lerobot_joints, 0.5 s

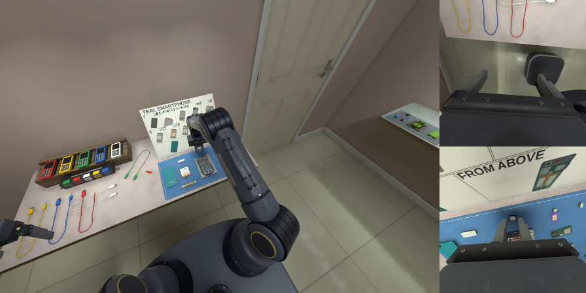R joints -18 67 -27 62 7 56 9, 613 -144 30, -1 1 -100, -12 -99 0, 24. L joints 31 4 -5 101 -17 63 -30, 324 470 225, 0 0 -100, 0 -100 0, 110. Torso joints 529. Base. Head -24 50. Camera 44 -30 736, 59 -26 -77, -40 -92 0
{"right_j1.pos": -17.8, "right_j2.pos": 67.3, "right_j3.pos": -27.4, "right_j4.pos": 62.4, "right_j5.pos": 6.8, "right_j6.pos": 55.7, "right_j7.pos": 8.9, "right_grip.pos": 22, "left_j1.pos": 31.4, "left_j2.pos": 4.2, "left_j3.pos": -5.3, "left_j4.pos": 101.4, "left_j5.pos": -17.5, "left_j6.pos": 63.2, "left_j7.pos": -30.2, "left_grip.pos": 100, "t1.pos": 528.5, "forward.pos": 0.0, "left.pos": 0.0, "turn_left.pos": 0.0, "pan.pos": -23.8, "tilt.pos": 49.8}

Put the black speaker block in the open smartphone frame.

{"right_j1.pos": -17.7, "right_j2.pos": 68.6, "right_j3.pos": -28.4, "right_j4.pos": 60.6, "right_j5.pos": 7.9, "right_j6.pos": 56.0, "right_j7.pos": 13.9, "right_grip.pos": 22, "left_j1.pos": 31.4, "left_j2.pos": 4.2, "left_j3.pos": -5.3, "left_j4.pos": 101.4, "left_j5.pos": -17.5, "left_j6.pos": 63.3, "left_j7.pos": -30.2, "left_grip.pos": 100, "t1.pos": 528.6, "forward.pos": -0.1, "left.pos": 0.0, "turn_left.pos": 0.0, "pan.pos": -23.7, "tilt.pos": 49.8}
